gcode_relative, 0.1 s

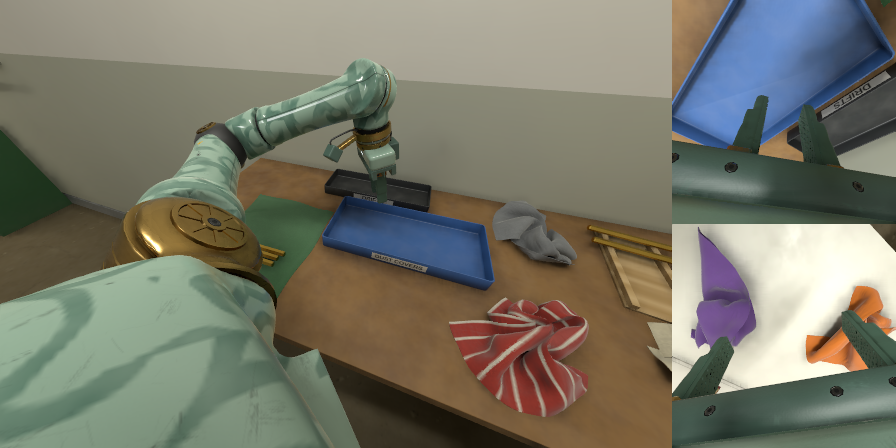R 302 -360 182, 0 1 -100, 0 100 1, 110. L 469 405 126, 22 -6 -97, 31 95 1, 33. Base. Head 62 42. Camera 182 74 413, 35 66 -67, 88 -47 0

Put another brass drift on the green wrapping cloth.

M100 (base) 8.0 4.6 -3.2
